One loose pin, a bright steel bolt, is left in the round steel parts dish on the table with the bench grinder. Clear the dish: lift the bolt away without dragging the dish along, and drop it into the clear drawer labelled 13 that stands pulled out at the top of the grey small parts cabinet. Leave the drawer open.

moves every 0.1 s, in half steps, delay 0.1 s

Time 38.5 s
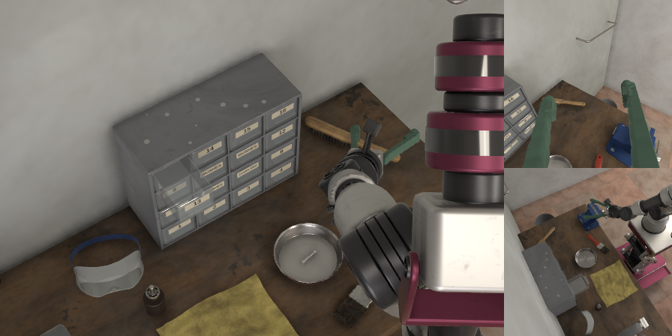C553 R560810506533547582594480473096e545724379

R501504504488482512500
R500506500486480508500e557482554
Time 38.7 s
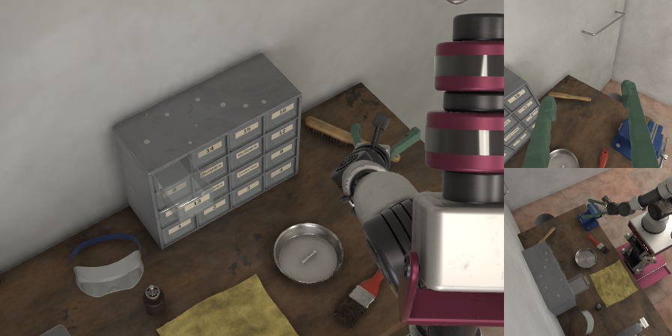C553 R560811508526552581597485479096e552721382

R489514496487476506500e583480567
R486520499489474506500e619482590
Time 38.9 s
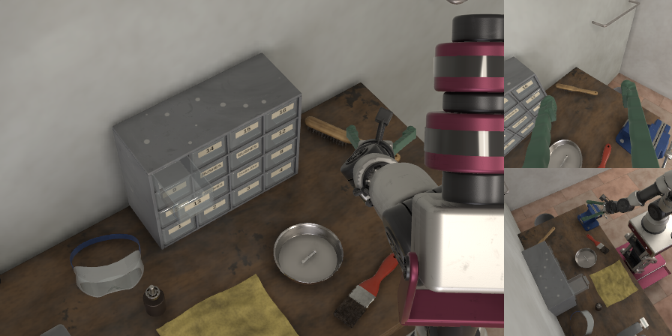C553 R557813509517557580598486489096e558719384

R487522502488476508500e623488601
R484530497489474506500e616492606
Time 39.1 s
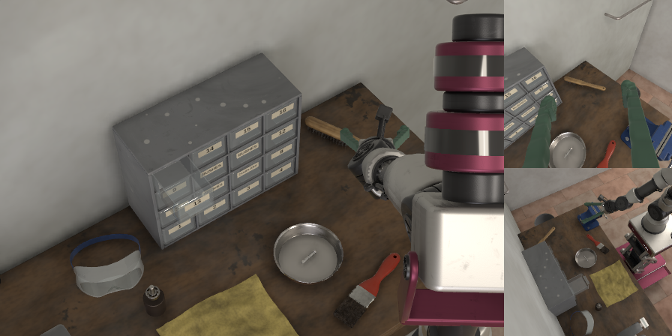C553 R555816510508562578599489499096e564718387

R486532499491476506500e617498610
R524562501484486507500e674518652
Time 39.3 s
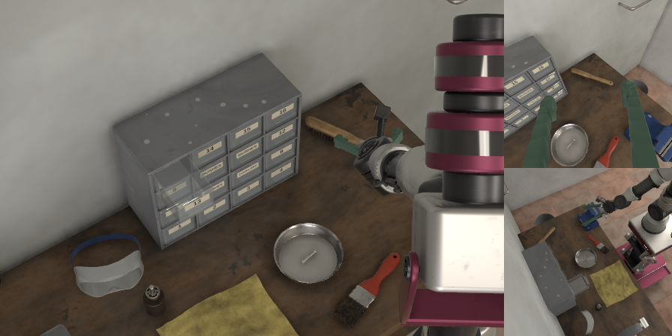C553 R552820510501566576599490508096e570717392

R528546503488486510500e690530645
R461518490493470513500e635534610
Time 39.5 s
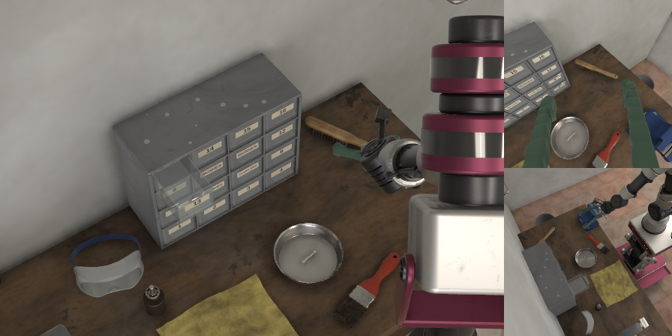C553 R554828511496570571599492513096e582717402

R436514482496468509500e577534596
R449532480493476505500
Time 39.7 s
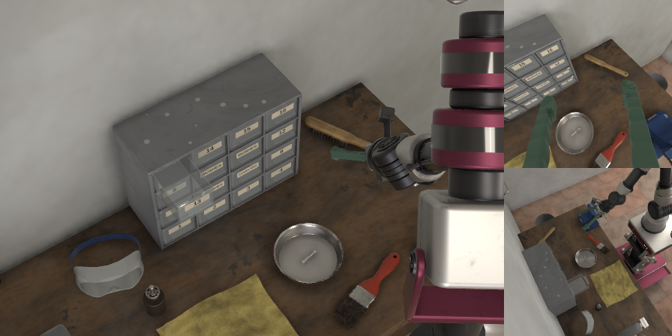C553 R548829511484571568597497525096e596720409

R477540491491480504500
R487538491491482506500
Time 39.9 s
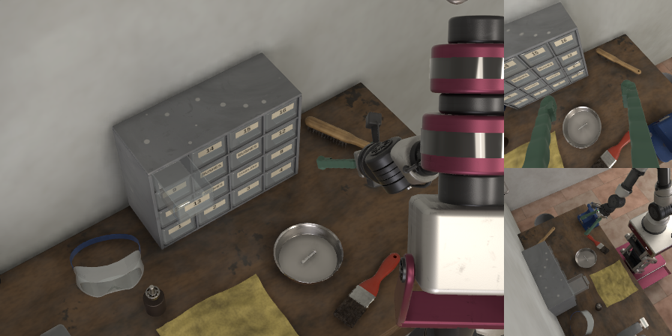C553 R543834510479573565595499532096e602722416

R485532485493486505500
R481530484493486503500
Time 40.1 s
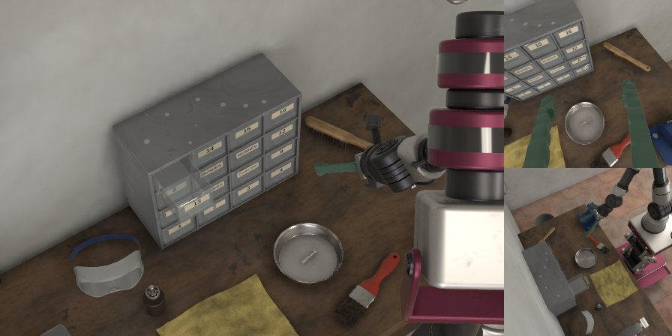C553 R542838510474575561592502538096e607725422

R486528489495488503500
R492524490495490503500
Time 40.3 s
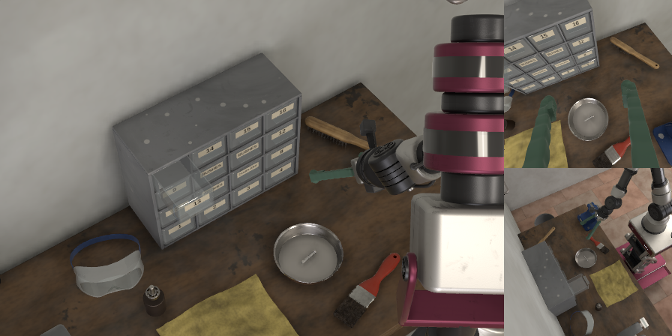C553 R539842509470576558590503543096e610728427

R492516488496492501500
R492510488498494502500
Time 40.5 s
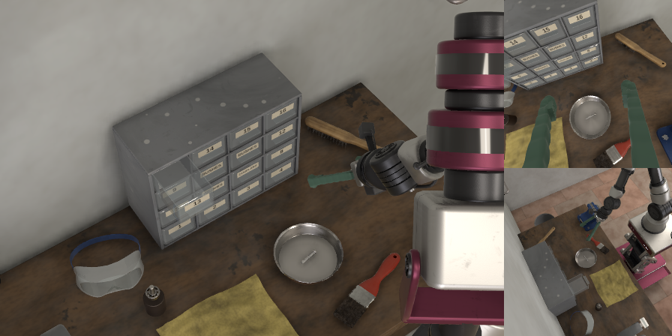C553 R538844508468577555589504546096e613731430

R498508491
hold
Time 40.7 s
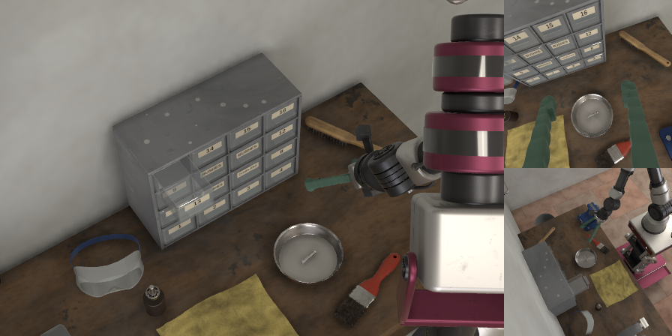C553 R537846507467577554588505547096e613732432

hold
hold
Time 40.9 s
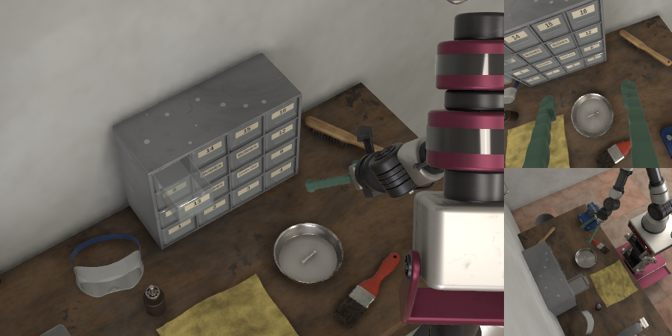C553 R537846507466577554588505547096e614732433

R503498496
hold
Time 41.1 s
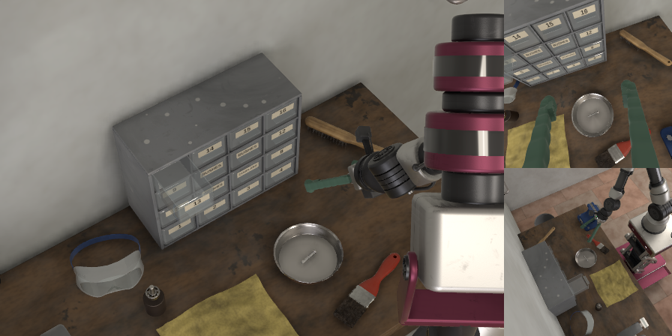C553 R537846507466577554588505547096e614732433

R503502496500498500464
R498516498504494501500
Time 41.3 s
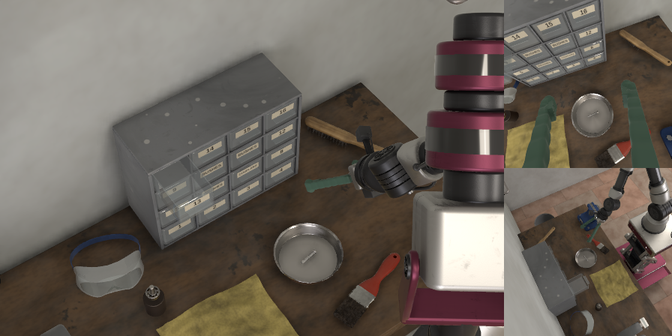C553 R537846507466577554588505547096e614732433

R496534501507492503500
R495558505511488504500
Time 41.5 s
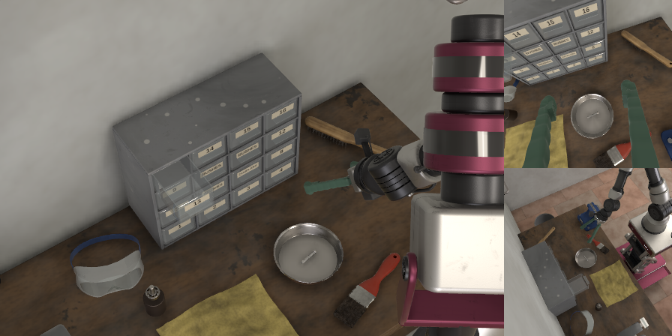C553 R536849507465576555587504550096e616735436

R493576505513484505500
R487588504517482507500
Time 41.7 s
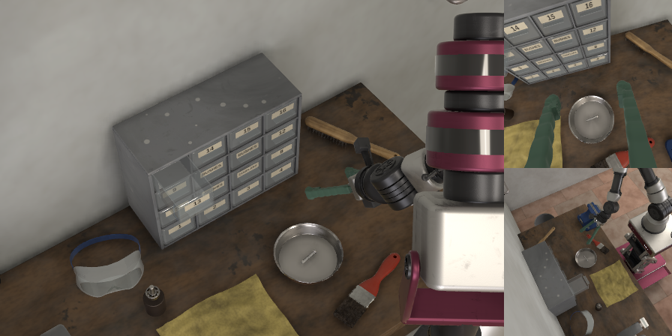C553 R536856508461573556584503554072e624744445

R489594504518482510500
R491596502518484510500
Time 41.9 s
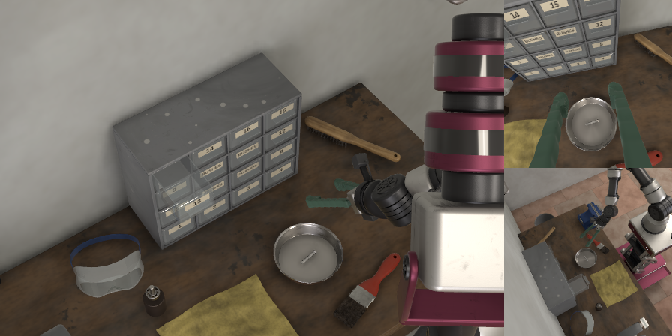C553 R534866509455568558580502560060e632761456

R493596497517486509500
R496596487511494508500
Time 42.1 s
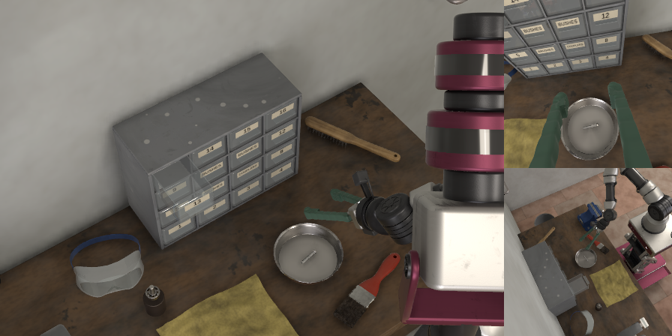C553 R533877510449563559576501565060e639780464

R500592480505500507500
R497582473500500502500
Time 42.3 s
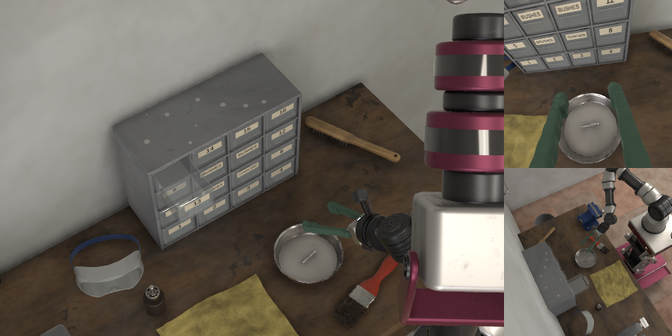C553 R533888508447560560575501566060e644798467

R493570472498498498500
R492552478498496498500
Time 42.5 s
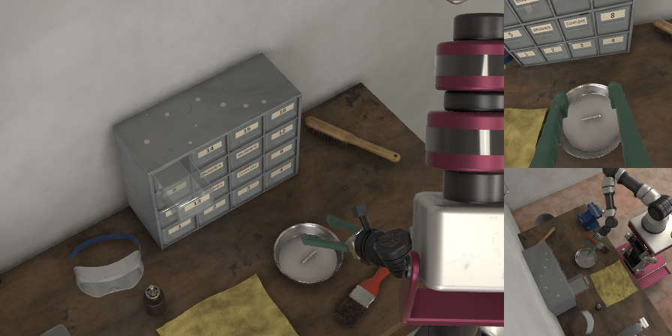C553 R532896505446559560575501566060e645810468

R494532487498496498500
R499512494
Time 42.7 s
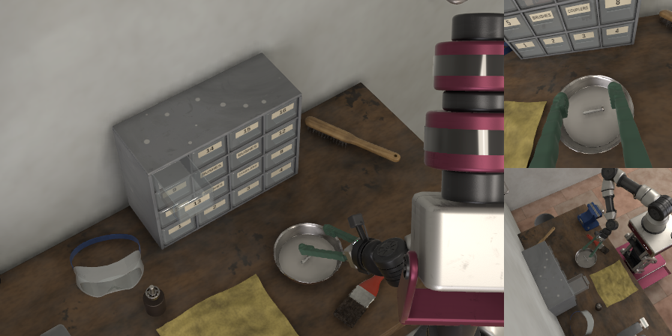C553 R531902504446560559574501567060e644817469

hold
hold
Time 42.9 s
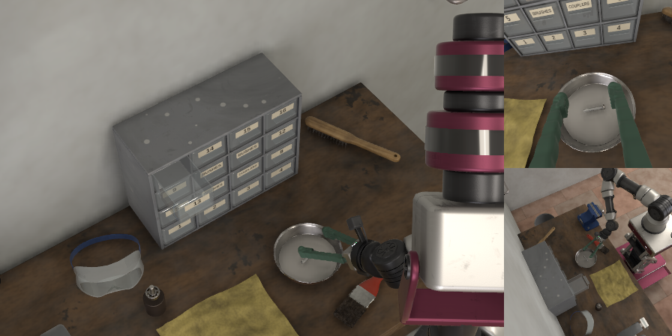C553 R531902503446561558574501568060e643818469

hold
hold
hold
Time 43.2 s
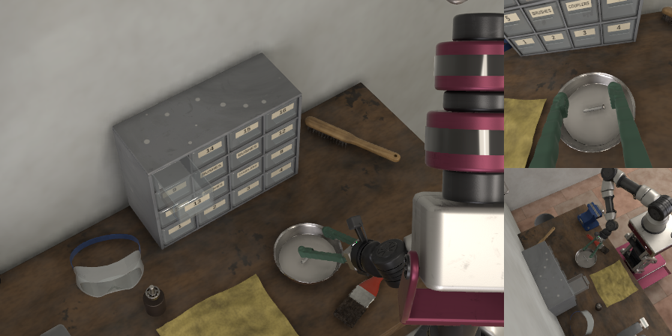C553 R531902504446561558574501568060e643818469

R503498496
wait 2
R500516500498502498494
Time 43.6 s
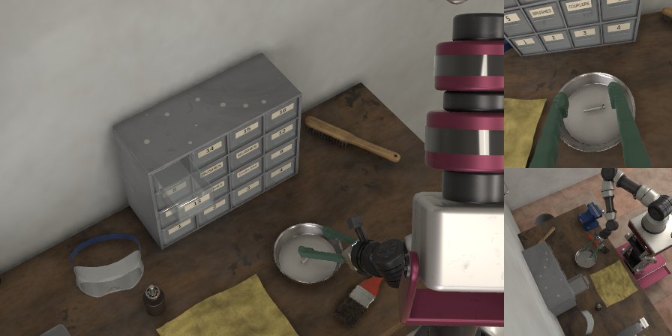C553 R531902503446561558574501568060e643817469

R495536505497502495500
R490552508497502495500
